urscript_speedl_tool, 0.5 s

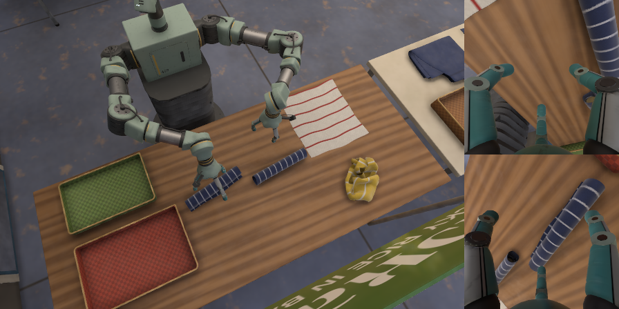R -68 1078 295, 16 91 -37, -54 40 74, 142, tips 0 -82 147, 71 41 147, -71 41 146. L 166 1084 557, 0 100 0, 44 0 -90, 100, tips 0 58 147, 50 -29 146, -50 -29 147. Base. Camera 1203, 0 93 37, 100 -1 0

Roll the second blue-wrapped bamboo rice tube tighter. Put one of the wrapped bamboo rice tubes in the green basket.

speedl(in_tool([0.060, 0.039, -0.011, 0.00, 0.00, 0.00]), a=5) # right
rq_move(0) # right
set_thumb([0.000, 0.000, 0.000]) # right
set_index([0.000, 0.000, 0.000]) # right
set_middle([0.000, 0.000, 0.000]) # right
speedl(in_tool([0.000, 0.000, 0.000, 0.00, 0.00, 0.00]), a=5) # left
rq_move(75) # left
set_thumb([0.000, 0.000, 0.000]) # left
set_index([0.000, 0.000, 0.000]) # left
set_middle([0.000, 0.000, 0.000]) # left
set_base([0.028, 0.067, -0.001])
